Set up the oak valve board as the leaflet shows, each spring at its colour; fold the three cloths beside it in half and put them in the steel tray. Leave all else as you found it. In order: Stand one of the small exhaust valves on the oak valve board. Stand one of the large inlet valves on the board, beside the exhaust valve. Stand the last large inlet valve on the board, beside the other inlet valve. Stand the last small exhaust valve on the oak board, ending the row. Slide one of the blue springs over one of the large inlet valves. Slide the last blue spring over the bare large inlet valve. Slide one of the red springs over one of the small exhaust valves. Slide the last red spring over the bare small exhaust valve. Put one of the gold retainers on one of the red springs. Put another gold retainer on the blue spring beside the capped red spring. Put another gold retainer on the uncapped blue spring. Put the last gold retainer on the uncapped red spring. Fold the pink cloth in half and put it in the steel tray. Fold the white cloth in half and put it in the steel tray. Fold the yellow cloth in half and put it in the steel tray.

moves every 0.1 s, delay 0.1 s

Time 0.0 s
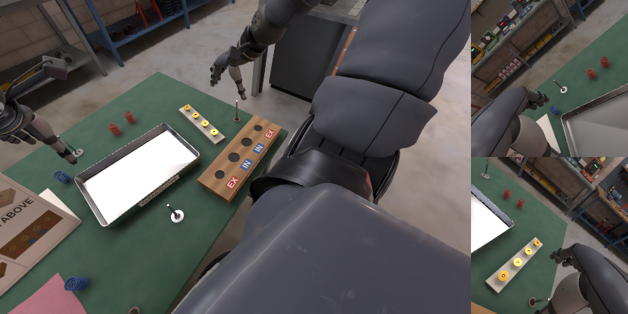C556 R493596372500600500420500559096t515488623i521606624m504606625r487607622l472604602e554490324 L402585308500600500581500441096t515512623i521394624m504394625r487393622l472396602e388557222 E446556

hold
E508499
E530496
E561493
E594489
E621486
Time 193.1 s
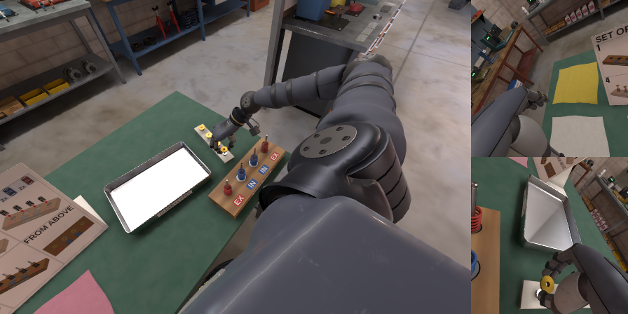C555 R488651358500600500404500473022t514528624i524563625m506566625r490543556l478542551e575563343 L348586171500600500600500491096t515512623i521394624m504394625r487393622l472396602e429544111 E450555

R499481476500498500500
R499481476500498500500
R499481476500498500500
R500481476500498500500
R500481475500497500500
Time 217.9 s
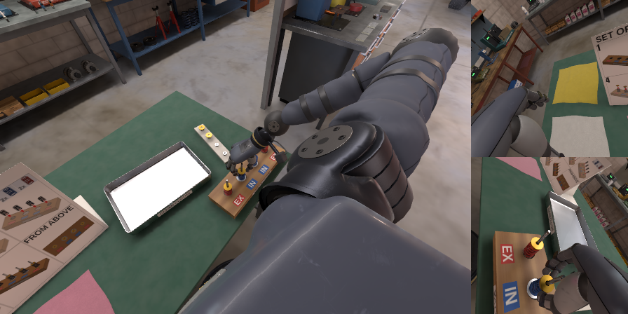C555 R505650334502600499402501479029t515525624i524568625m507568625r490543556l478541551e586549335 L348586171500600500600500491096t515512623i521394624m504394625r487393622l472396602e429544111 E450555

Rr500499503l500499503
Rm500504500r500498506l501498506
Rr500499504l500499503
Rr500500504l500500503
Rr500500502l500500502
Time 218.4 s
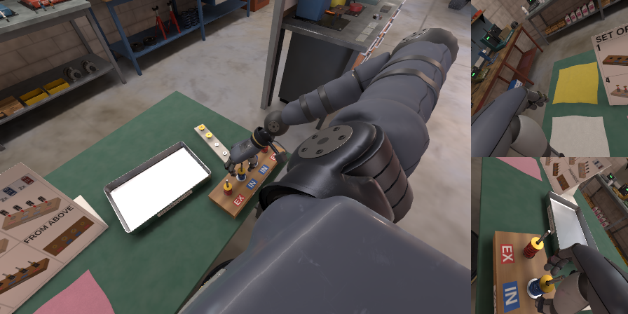C555 R505650334502600499402501479043t515517624i524576625m507576625r490540562l478540557e586549335 L348586171500600500600500491096t515512623i521394624m504394625r487393622l472396602e429544111 E450555

Rr500500502
Rr500500502
Rr500500502l501500501
R500498500
R500491500
R500482500
R500472500
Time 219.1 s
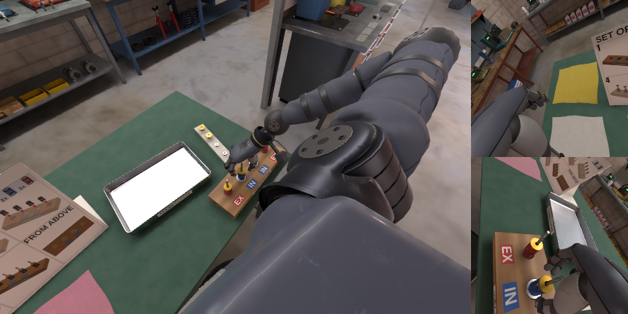C555 R505647334502600499402501479044t515517624i524576625m507576625r490541566l479540559e588547334 L348586171500600500600500491096t515512623i521394624m504394625r487393622l472396602e429544111 E450555

R498467501l500499500
R492469507500502500500
R483475515500503501500
R474484523500504501500
R470493529500505500500
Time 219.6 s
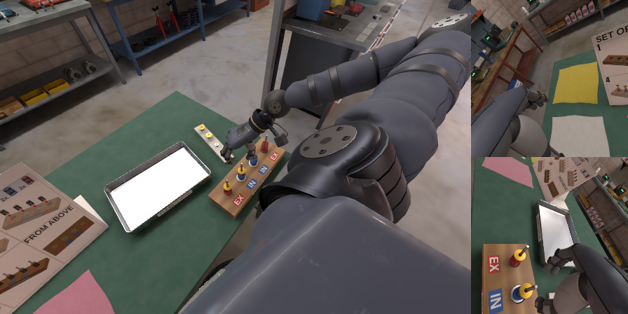C555 R499632339500600499402500482044t515517624i524576625m507576625r490541566l479539559e589545333 L348586172500600500600500491096t515512623i521394624m504394625r487393622l472396602e429544111 E450555

R473503533500505500500
R478510536500504500500
R480514537500504501500
R481515537501504501500
R481515538501504500500
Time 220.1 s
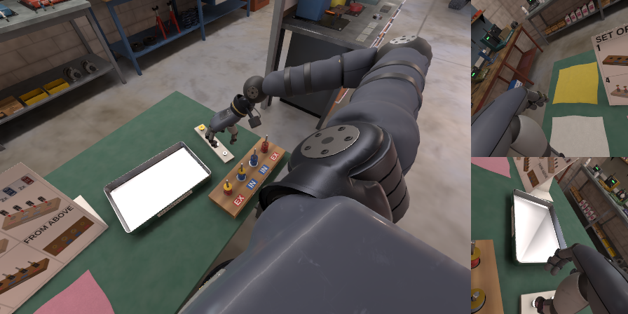C555 R486635357500600498400500490044t515517624i524576625m507576625r490541566l479539559e578558342 L348586171500600500600500491096t515512623i521394624m504394625r487393622l472396602e429544111 E450555

R481515538501504500500
R480515538501504500500e474519512
R481515538501503500500e471518512
R481515537501503501500e471518510
R482517534501504501500
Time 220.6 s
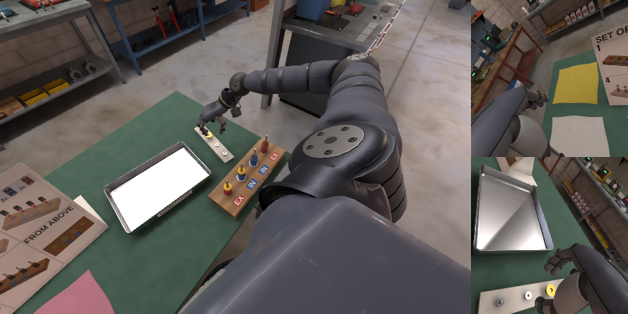C555 R474645380500600499400500497044t515517624i524576625m507576625r490541566l479539559e563569348 L348586171500600500600500491096t515512623i521394624m504394625r487393622l472396602e429544111 E450555

R486519525
R491521514501501500500
R495518506
R497512502
R500506501
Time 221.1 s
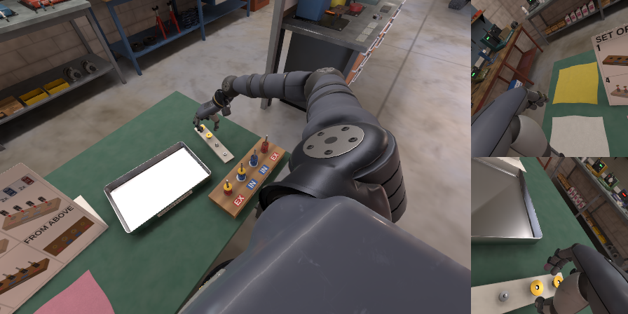C555 R469654388500600499400500500044t515517624i524576625m507576625r490541566l479539559e554577349 L348586171500600500600500491096t515512623i521394624m504394625r487393622l472396602e429544111 E450555

hold
R500500500
hold
R500501500t500501500i500499500
R500503500m500499500
R500505500
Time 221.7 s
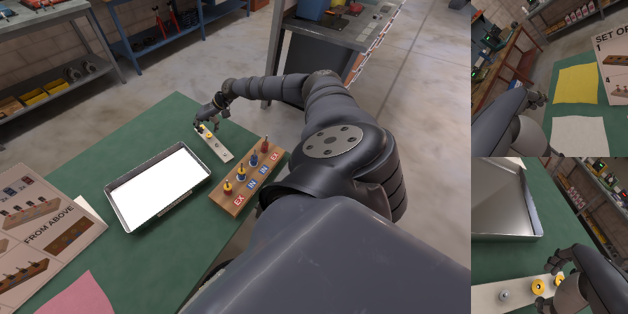C555 R469655388499600500400499500043t515518624i524576625m507576625r490541566l479539559e553577349 L348586171500600500600500491096t515512623i521394624m504394625r487393622l472396602e429544111 E450555

R500508500
R500511500
R500513499500501499500
R500512499
R500508500
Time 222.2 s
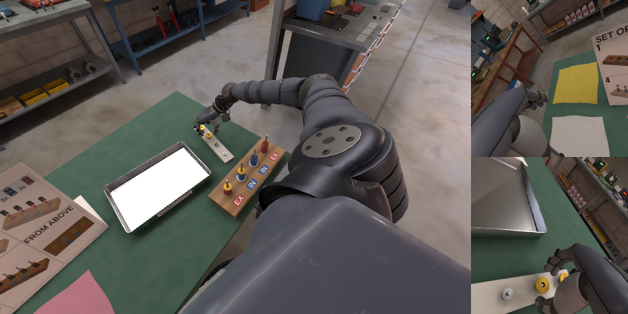C555 R469661388500600500400500501042t515518624i524575625m507575625r490541566l479539559e551580349 L348586171500600500600500491096t515512623i521394624m504394625r487393622l472396602e429544111 E450555

R500504500
hold
hold
Rt500502500i500499500m500499500
Rt500505500i500496500m500495500
R500500500i500496500
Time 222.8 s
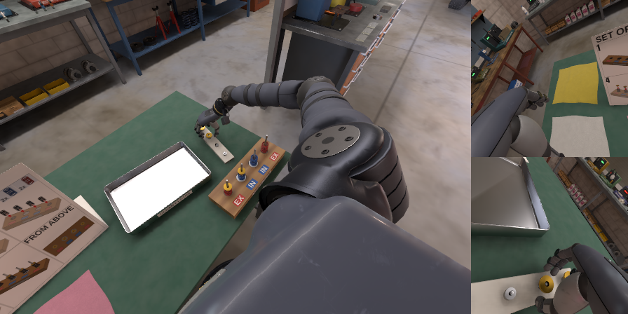C555 R469662388500600500400500501037t515521624i524573625m507572625r490541566l479539559e551581349 L348586171500600500600500491096t515512623i521394624m504394625r487393622l472396602e429544111 E450555

Rt500504500i500496500m500495500
Rt500504500i500496500m500495500
Rt500504500i500496500m500495500
Rt500504500i500496500m500495500
Rt500504500i500496500m500495500
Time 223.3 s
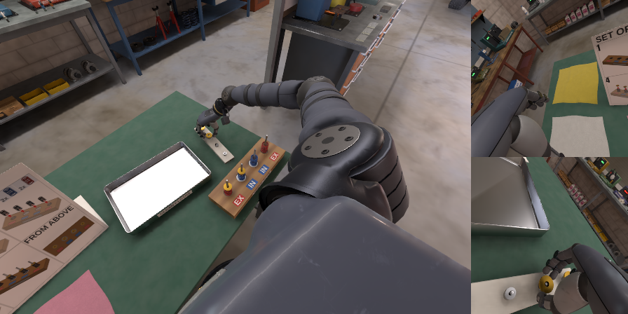C555 R469662388500600500400500501026t515525624i524567625m507566625r490541566l479539559e551581349 L348586171500600500600500491096t515512623i521394624m504394625r487393622l472396602e429544111 E450555

Rt499500500i500496500m499500500
Ri500496500m500501500
Ri500496500
Ri500495500
Rt501506499i499499500m500497499
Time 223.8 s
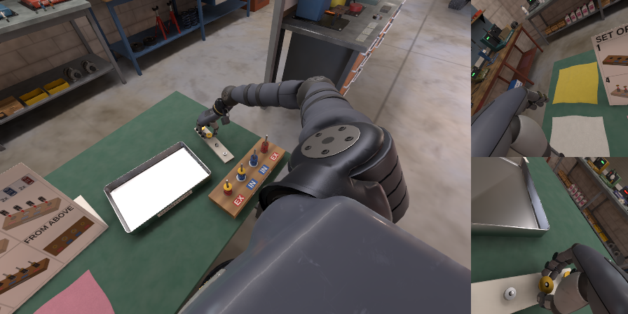C555 R469662388500600500400500501025t514525625i524563626m507566626r490541566l479539559e551581349 L348586171500600500600500491096t515512623i521394624m504394625r487393622l472396602e429544111 E450555

Rt501508499r500500497l500501498
Ri499499499m500496499
Rt501507499i500497499r500500497l501500497
Rt501507499i500496499m500496499r500500497l501500498
Rt501508498r500500497l501501498
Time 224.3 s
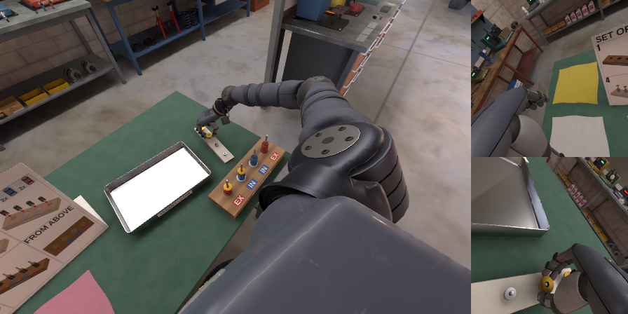C555 R469662388500600500400500501023t515527625i524563625m507565625r490540562l479539556e551581349 L348586171500600500600500491096t515512623i521394624m504394625r487393622l472396602e429544111 E450555

Rr500500497l500500498
Rr500500497l500500498
Rr500501498l500500498
hold
hold
Rr499501499l500501499
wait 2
R500495500
